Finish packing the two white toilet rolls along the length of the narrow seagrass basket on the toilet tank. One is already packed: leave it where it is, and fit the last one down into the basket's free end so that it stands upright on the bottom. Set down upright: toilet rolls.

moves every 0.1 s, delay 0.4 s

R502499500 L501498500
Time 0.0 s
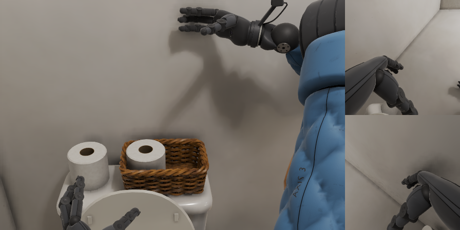C529 R511553460408497461462490592096t517487622i529606624m506607625r482607621e624608464 L466615373524491597589542482096t517513622i529394624m506393625r482393621e528585297

hold
Lr501511502
L502499500r504542495
Lr505563468
Lr504552450
Lr501524456
Lr500505478
Lr500501493
Lr500499495
L499499506499498499500t500494502i499506501m500506500r500499496
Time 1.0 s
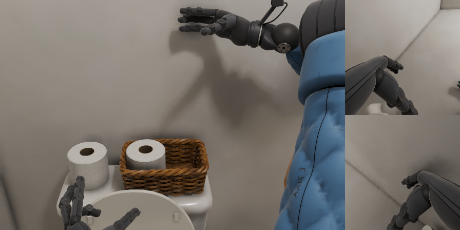C529 R511554460408497461462490592096t517487622i529606624m506607625r482607621e624608464 L467615373524491597589542482096t517513622i529394624m506393625r487456592e528585297

L496501515496495497500t500489502i499511501m500512500
L492502522493492495500t500488502i499511501m500512500
L490502527492489493500t500488500i499512500m500512500
L491503529491488491500t500491500i499512500m500512500
L491503528490487491500t500491499i500504500m500505500
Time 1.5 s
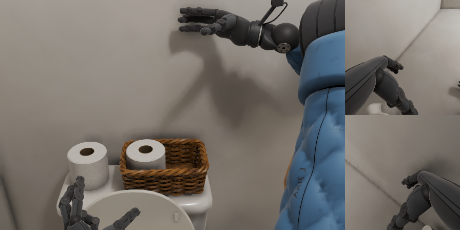C529 R511554460408497461462490592096t517487622i529606624m506607625r482607621e624608464 L466615374523492597589541483096t517512622i529396624m506394625r487460567e528586297

L491502527489487491500t500496500i500504500m500505500
L492502526489487491500t500496500m500503500
L492501525490487492500t500497500i500503500
L493501524490487492500t500488499i500506499m500506499r500500497
L493501523490487491500t500498500i500501500m500502500r500500499
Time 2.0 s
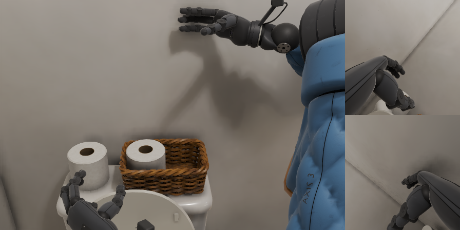C529 R511554460408497461462490592096t517487622i529606624m506607625r482607621e624608464 L460618389503505600596527496064t517494624i527414625m506413625r487460567e534589298

L493502523490487491500t500502500i500499500m500499500r500500501
L493502523489487491500
L493502523489487491500r500500501
L493502523490487491500e511515559
L492502524490487491500e503510555
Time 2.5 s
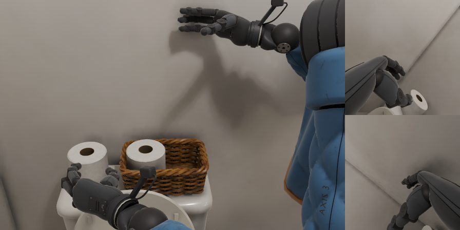C529 R511554460408497461462490592096t517487622i529606624m506607625r482607621e624608464 L454620402482525595598511515050t517485623i527419624m506419624r487460565e545601312

L492503524490487491500e497505553
L492503524490488491500e493502550
L491503525490488492500e487498547
L491503526489487492500e482495544
L491504527489487491500e475492540
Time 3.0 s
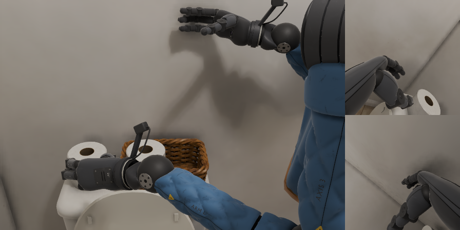C529 R511554460408497461462490592096t517487622i529606624m506607625r482607621e624608463 L449623414467547582593500538057t517490624i527416625m506416624r487460567e553611342

L490505528490487491500e468489536
L488506530490488491500e462485534
L487508532490488491500e458480535
L488507528492490493500e462479530
L491505522495494496500e470481520
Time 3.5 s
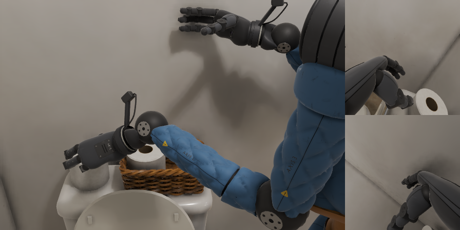C529 R511553460408497461462490592096t517487622i529606624m506607625r482607621e624608463 L444627428459567562580494559057t517490624i527416625m506416624r487460567e545609366

L495503513e481488511
Le492495504
L501499500500500500500
L501498500
hold
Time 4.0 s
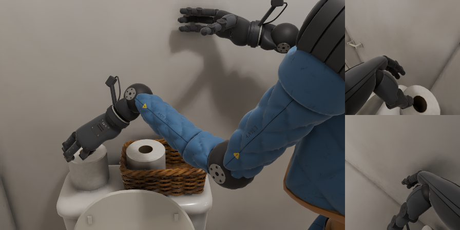C529 R511554460408497461462490592096t517487622i529606624m506607625r482607621e624608463 L437631443459581542566495575057t517490624i527416625m506416624r487460567e526600382

hold
hold
hold
L501498499
hold
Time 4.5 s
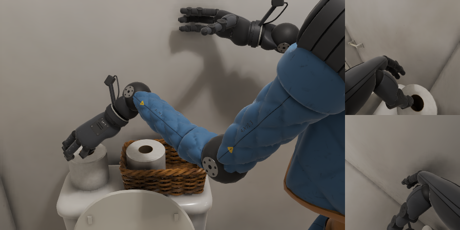C529 R511554460408497461462490592096t517487622i529606624m506607625r482607621e624608463 L436632444459581542566495575057t517490624i527416625m506416624r487460567e524599383

L501498499
L501498499
hold
R501497499 L500499500
R503491499501500502500 L495504504
R506485499502500504500 L490509508
R508480499504499507500 L487514511
R508478499505499508500 L487516511
R507481500504500506500 L492514506
R506485499502500504500 L498512501
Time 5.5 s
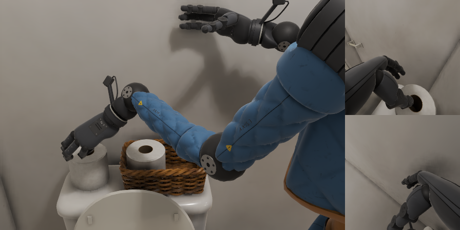C529 R512551460408496461462489592096t517487622i529606624m506607625r482607621e624607464 L435633445459581542566495575057t517490624i527416625m506416624r487460567e523598384

R505491498 L500510499
R502496499 L501509500
L501508499
L501507499
L501504499
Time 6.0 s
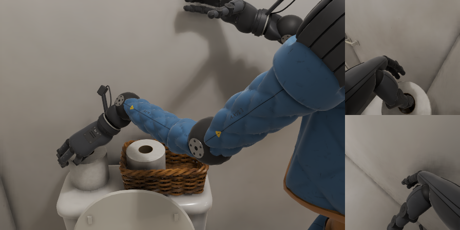C529 R515542459409489460463479590096t517487622i529606624m506607625r482607621e623607465 L430642449459581542566495575057t517490624i527416625m506416624r487460567e518592389

hold
R501499499
hold
Lt500496500i500503500m500503500
Lt500491500i499509500m500509500
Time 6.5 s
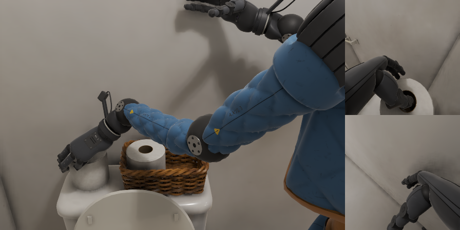C529 R515542460409489460463479591096t517487622i529606624m506607625r482607621e623607465 L430646449459581542566495575057t517490624i527416625m506416624r487460566e517591390

Lt500488500i499512500m500512500
Lt500489500i499512500m500512500
Lt500490500i499512500m500512500
Lt500498500i499512500m500512500
Lt500501500i500501500m500503500
Lt501488497i500505498m500501498r500500499
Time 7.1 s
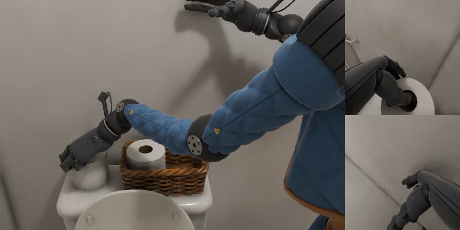C529 R515542459409489460463479591096t517487622i529606624m506607625r482607621e623607465 L430646449459581542566495575038t517481624i526426625m506426624r487460566e517591390

Lt503474492i499509496m500504496r500500497
Lt503468489i499513495m500510494
Lt502475492i499513496m500509496r500500497
Lt502481495i499513497m500509497r500500497
hold
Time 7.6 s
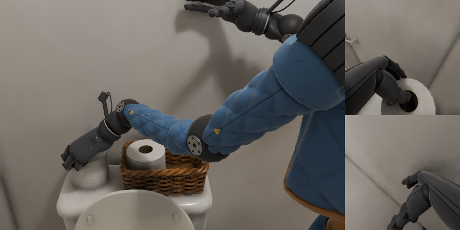C529 R515542459409489460463479591096t517487622i529606624m506607625r482607621e623607465 L430646449459581542566495575028t517477624i525432625m506434624r487460566e517591390

Lr500500497
hold
L501497499r500499497
L501492499
L501485499e497501496
L501475499t504481495m500508498r500499498e495501493
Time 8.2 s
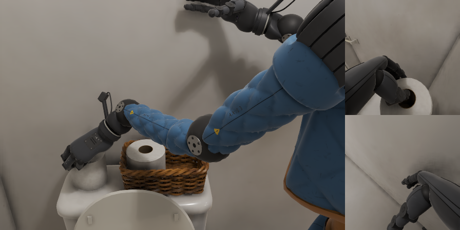C529 R515542459409489460463479591096t517487622i529606624m506607625r482607621e623607465 L430646449459581542566495575023t516474623i525433625m506435623r487460560e517591390

L501466499e496501495
L501457500t504478494i499512497m500509497r500499499e493499495
L501451500t504475492i499514496m500510496e485496492
L504447500t504472490i499516495m500512495r500499500e479493489
L512451500e478493487
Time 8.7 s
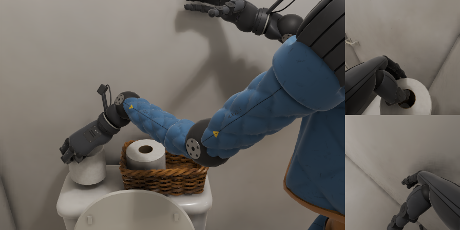C529 R515542459409489460463479590096t517487622i529606624m506607625r482607621e623607465 L430639449459581542566495575023t516474623i525433625m506436624r487458557e517592388

L529465500500501500500t505471490i499518495m500514495e490500487
L544479500i498518494e507509491
L552491500500501499500e518514494
L553498501500501499500
L553500501500501500500
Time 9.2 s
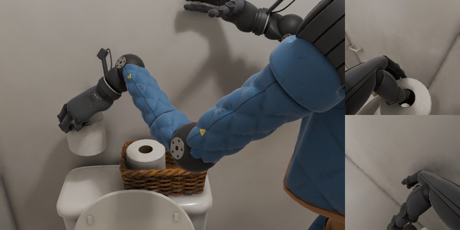C529 R515542459409489460463479590096t517487622i529606624m506607625r482607621e623607465 L434614449458581542566495575022t516473623i525433625m506436624r486457556e509591382

L553500500500501500500
L554500500500502500500
L554501501e522510498
L553501501
L551501500500501500500
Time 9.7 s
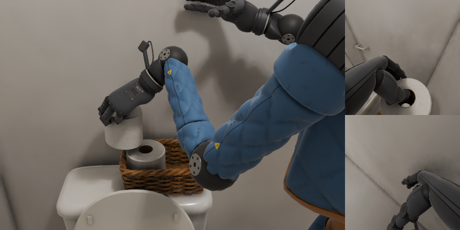C529 R515542459409489460463479590096t517487622i529606624m506607625r482607621e623607465 L461611450460581543568495573021t516474623i525434625m506437624r486457556e518598378

L547503500
L539505500
L529506500
L519505500
L510503500
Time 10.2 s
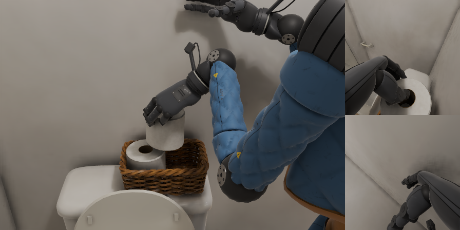C529 R515542460409489460463479591096t517487622i529606624m506607625r482607621e623607465 L490612450461581544570495571021t516474623i525434625m506437624r486457556e531604376

hold
L501498499501500499500
L500498499
hold
hold
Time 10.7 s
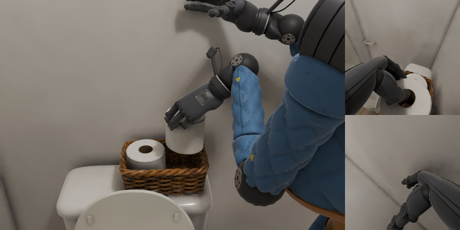C529 R515542460409489460463479591096t517487622i529606624m506607625r482607621e623607465 L501615450461581543570496571021t516474623i525434625m506437624r486457556e539606376

L501499499
L501503499500499500500e496499500
L501508499500497500500t506470489e496499500
L501510498500496500500e498499501
L501509498500496500500e500500501
L498507499e497499501
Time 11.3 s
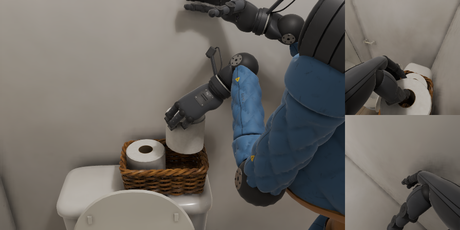C529 R515542460409489460463479591096t517487622i529606624m506607625r482607621e623607465 L501615450461581544570495571021t516474623i525434625m506437624r486457556e540606376

L496504499500498500500e495499501
L493502498e494499500
L493501498
L494502499
L497503499
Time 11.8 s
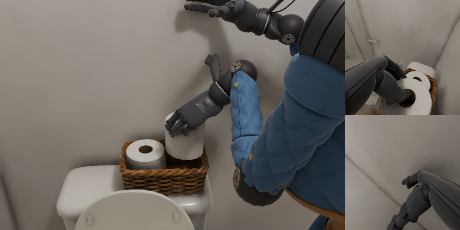C529 R515542460409489460463479591096t517487622i529606624m506607625r482607621e623607465 L501620450459581541566495575021t517474623i525434625m506437624r486457556e538606376

L499505499
L500507499
L501507499
L501505499
L501502499
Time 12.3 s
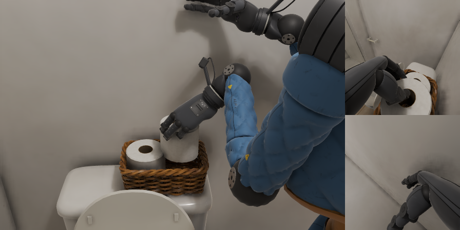C529 R515542460409489460463479591096t517487622i529606624m506607625r482607621e623607465 L497622450458581541565495576021t517474623i525434625m506437624r486457556e536606376

hold
hold
L501503500
L501509500
L502513499
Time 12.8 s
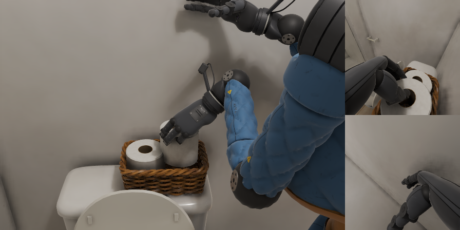C529 R515542460409489460463479591096t517487622i529606624m506607625r482607621e623607465 L497626449458581541565495576021t517474623i525434625m506437624r486457556e537606375

L503515499
L503516499
L502516499
L501515499e499500498
L501513500
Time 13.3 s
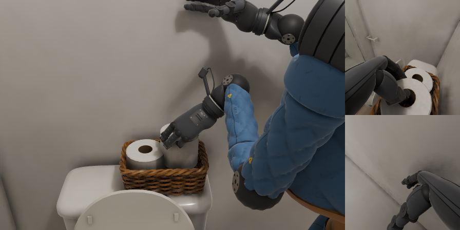C529 R515542460409489460463479591096t517487622i529606624m506607625r482607621e623607465 L497630450458581541565495576021t517474623i525434625m506437624r486457556e538607374

L501511499
L502509499
L501506499
L500504499
L501503499
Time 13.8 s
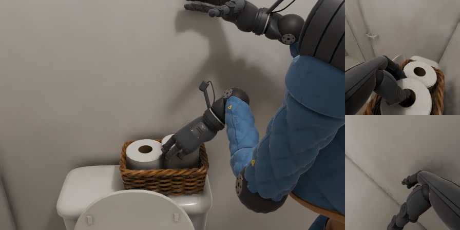C529 R515542460409489460463479591096t517487622i529606624m506607625r482607621e623607465 L498639450458581541565495576021t517474623i525434625m506437624r486457556e539607373

L501502499
hold
L501501499
hold
hold
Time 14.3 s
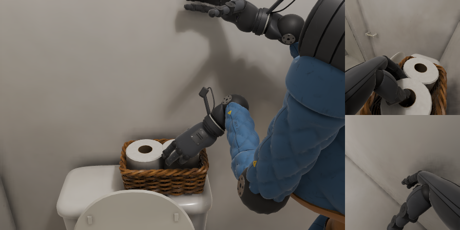C529 R515542460409489460463479591096t517487622i529606624m506607625r482607621e623607465 L498643450458581541565495576021t517474623i525434625m506437624r486457556e540607372

Lt502484496i499509497m500506497
L501502499t500501500i500501500m500501500
Li500499500m500499500
L501501499t500501500i500498500m500498500
L500499499t500501500i500498500m500498500
L500498499t500501500i500497500m500498500
L500497499t500507500i501492500m500490500r500501504
L500495499i501491500m500491500r500502506
L500490500t500505500i501491500r500503507
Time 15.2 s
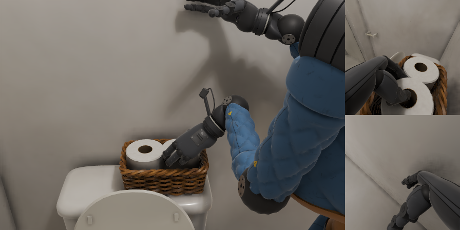C529 R515542460409489460463479591096t517487622i529606624m506607625r482607621e623607465 L498644450458581541565495576026t517477623i525432625m506435624r486457556e540607373

L501483500t499500500i500496500r500501506
L502474500t500498500
L503466497500502500500i500502500e493499500
L508461487501506501500t500499500i500503500r500500501e490502487
L512461476502510503500e490505473
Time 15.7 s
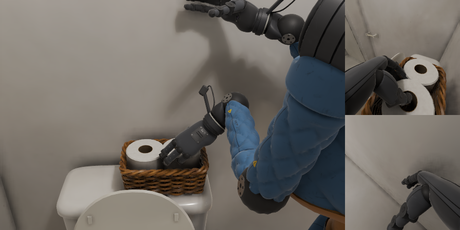C529 R515542460409489460463479591096t517487622i529606624m506607625r482607621e623607465 L498641450458581541565495576043t517483623i526422625m506426624r487460563e540607373

L514468470502511503500e492505466
L514475471501510502500e493503468
L512481476501507502500r500500501
L508487484501505501500
L504493491
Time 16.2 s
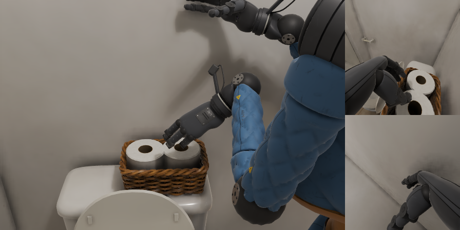C529 R515542460409489460463479590096t517487622i529606624m506607625r482607621e623607465 L502622443461579547573495569040t517481623i526425625m506425624r487459566e537608367

L502497497
hold
hold
hold
hold
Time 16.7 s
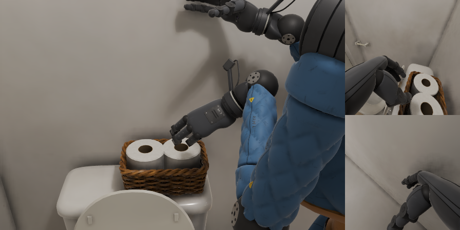C529 R515542459409489460463479590096t517487622i529606624m506607625r482607621e623607465 L507615434465578552579495561040t517481623i526425625m506425624r487459567e535609355

hold
hold
hold
hold
hold
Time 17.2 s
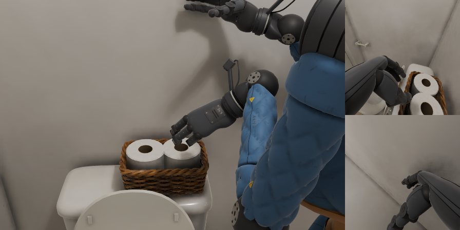C529 R515542459409489460463479591096t517487622i529606624m506607625r482607621e623607465 L507615434465578552579495561040t517481623i526425625m506425624r487459567e535609355

hold
hold
hold
hold
hold
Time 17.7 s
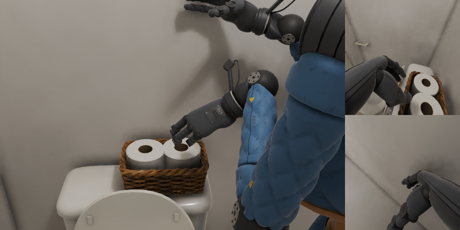C529 R515542459409489460463479591096t517487622i529606624m506607625r482607621e623607465 L507615434465578552579495561040t517481623i526425625m506425624r487459567e535609355

done
